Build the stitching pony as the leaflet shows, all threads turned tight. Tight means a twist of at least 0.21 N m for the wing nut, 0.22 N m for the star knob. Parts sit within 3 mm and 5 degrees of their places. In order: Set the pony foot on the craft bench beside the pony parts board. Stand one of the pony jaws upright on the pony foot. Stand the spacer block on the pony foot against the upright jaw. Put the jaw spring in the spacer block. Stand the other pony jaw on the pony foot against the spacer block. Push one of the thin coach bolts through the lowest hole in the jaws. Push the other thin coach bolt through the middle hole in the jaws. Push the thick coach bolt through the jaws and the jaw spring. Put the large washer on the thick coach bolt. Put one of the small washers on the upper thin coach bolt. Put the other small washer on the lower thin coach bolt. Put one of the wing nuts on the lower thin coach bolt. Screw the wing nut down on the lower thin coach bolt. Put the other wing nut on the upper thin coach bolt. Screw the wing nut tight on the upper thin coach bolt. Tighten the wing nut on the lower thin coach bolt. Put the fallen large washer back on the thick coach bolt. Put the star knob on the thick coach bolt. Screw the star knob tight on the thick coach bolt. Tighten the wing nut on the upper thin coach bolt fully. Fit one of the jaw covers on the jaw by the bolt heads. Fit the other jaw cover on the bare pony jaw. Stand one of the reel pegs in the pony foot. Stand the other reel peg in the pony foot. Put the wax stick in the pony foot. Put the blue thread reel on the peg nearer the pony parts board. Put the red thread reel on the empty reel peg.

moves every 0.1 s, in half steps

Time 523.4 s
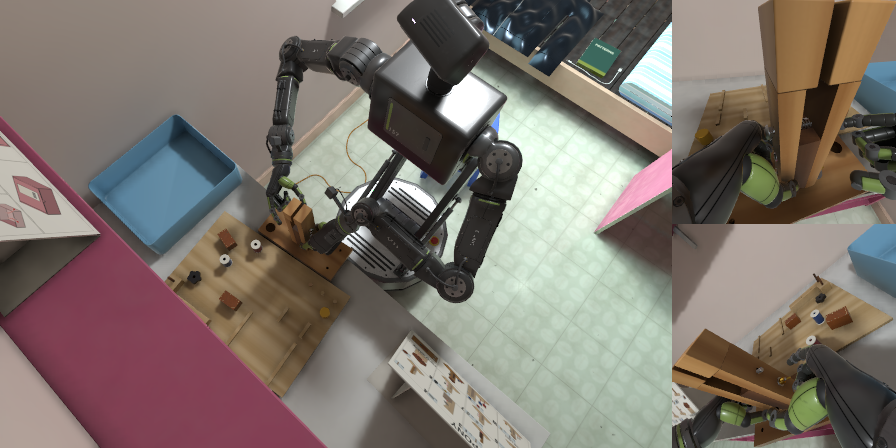C569 R472784372563526427422527443042t515514624i515598624m506543574r490540566l478539559e471763496 L481795355453582533555498583026t514480624i513422625m506455563r490458556l478458551e580764314

R505500503i500477502
Ri500488501
Lt504462487i505540486
R505500503i500498500 L503490499
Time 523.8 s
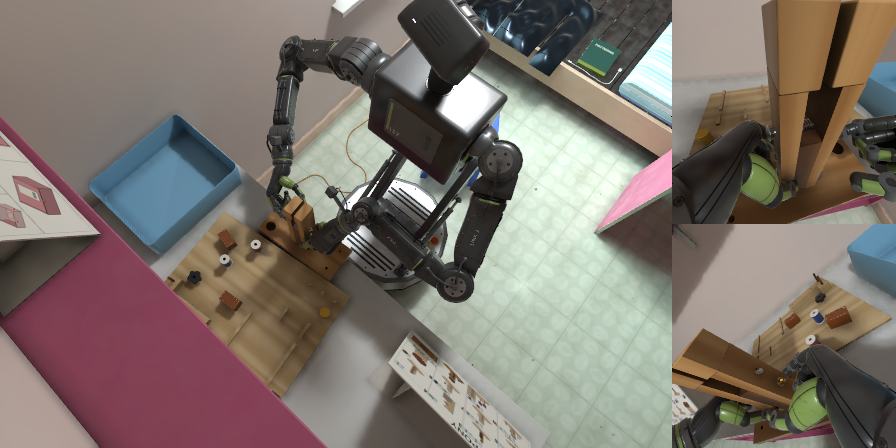C569 R473784372563526427422527443033t515514624i515580625m506543574r490540566l478539559e471763497 L481795355453582533555499583026t514480624i516422625m506455563r490458556l478458551e580764314

R507498504
hold
Lt505462486
hold
L503492499
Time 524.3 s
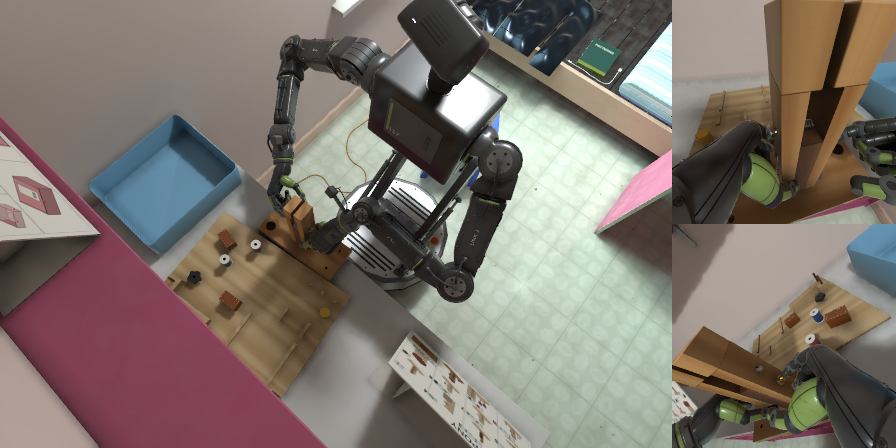C569 R473784373563526427422527443032t515514624i515579625m506543574r490540566l478539559e472762497 L481795356453582533555499583026t514480624i516422625m506455563r490458556l478458551e580764314

Lt506462486
Lt503476494i502525494
Lt500496500i500504500
Lt500502500i500498500
Lt501503500i501496500
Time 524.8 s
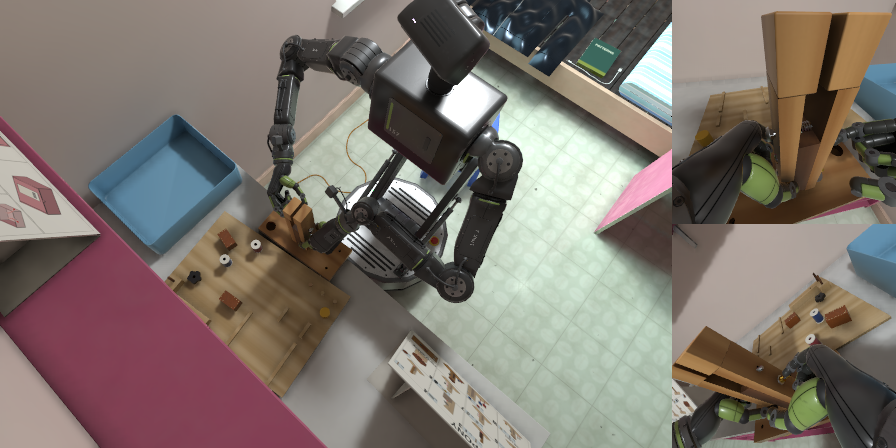C569 R473784373563526427422527443032t515514624i515579625m506543574r490540566l478539559e472762497 L481794355452582533555499583029t513482625i515421626m506455563r490458556l478458551e580763314

Lt501510499i500492500m500500502r500501501l500501501
Lt501514499i500489499m500501506r500501504l500500503
Lt501511500i499495500l500501503
Lt501504500i499500500m500500506r500501507l501502506
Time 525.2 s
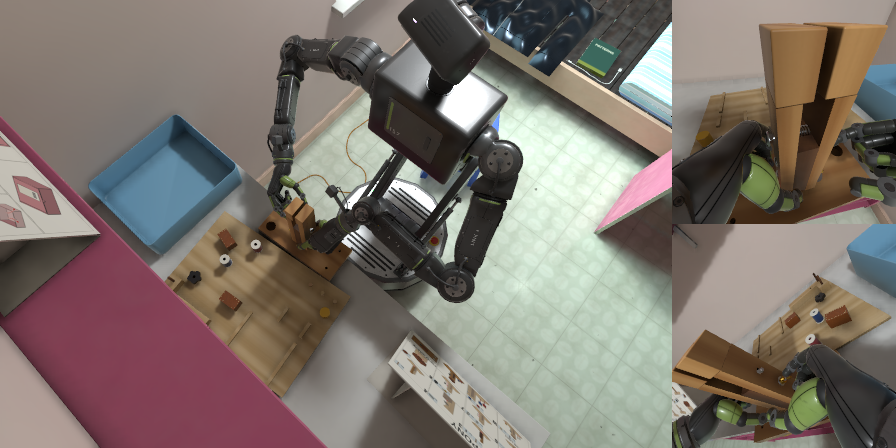C569 R473784373563526427422527443032t515514624i515579625m506543574r490540566l478539559e472762497 L481794355452582533556499583046t515494624i516411625m506456568r490459559l478459554e580763314

R498500499500502500500 Lt500499500m500500506
R487506502 Li500502500r500501505l500500503
R481514501499504502500 L506498497t500498500l500500502
R481520492499506502500 L514496491m500500501
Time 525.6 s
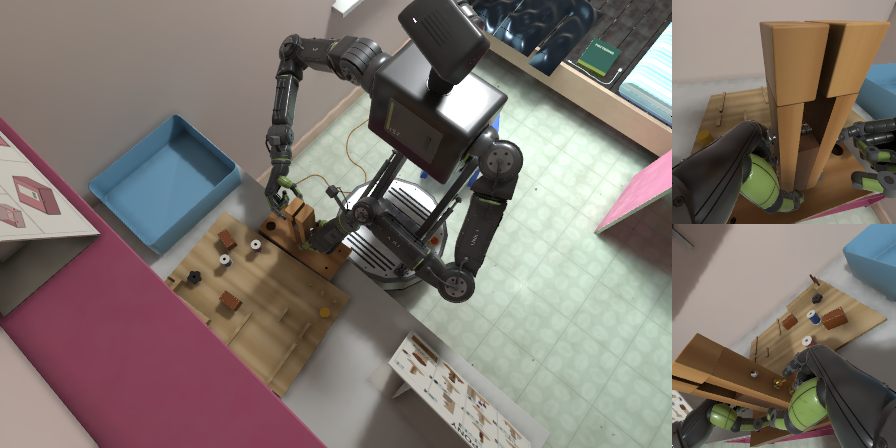C569 R470786373562526426421526444032t515514624i515579625m506543574r490540566l478539559e471762497 L482794355452582532556499583044t515494624i515414625m506456573r490460565l478460558e580763314

R489520487 L519494490
R495510493 Lm500500501l501500501
R501502498 L506498497
hold
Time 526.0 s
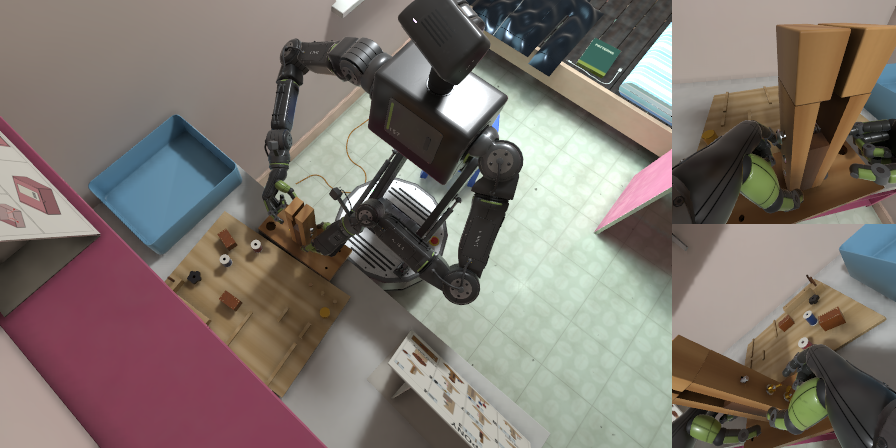C569 R468789371560526425420526445032t515514624i515579625m506543574r490540566l478539559e471764495 L484793354452582533556499583043t515493624i515414625m506456574r490460566l479461560e583763313

hold
hold
hold
R503496499
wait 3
R515500492 L495496504500504500500
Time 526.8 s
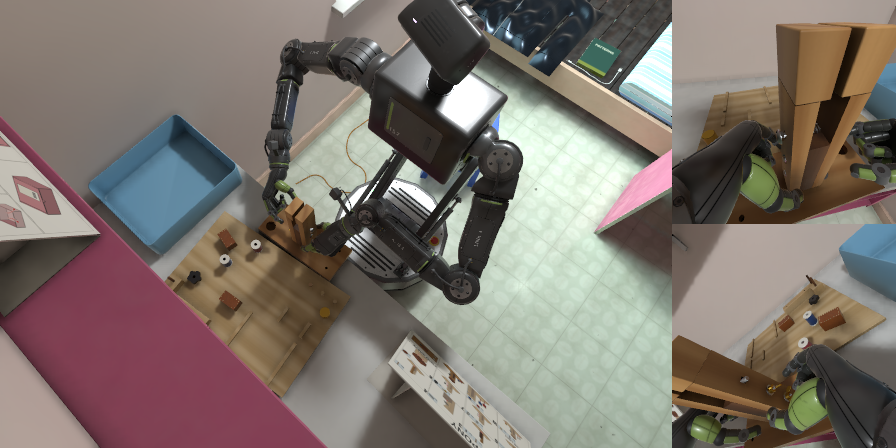C569 R468789371560526425420526445032t515514624i515579625m506543574r490540566l478539559e472764495 L484793354452582533556499583043t515493624i515414625m506456574r490460566l479461560e583763313

R525502486 L492494507500506500500
R527502483 L492496507500506500500
R524500486 L493498505
L495498504
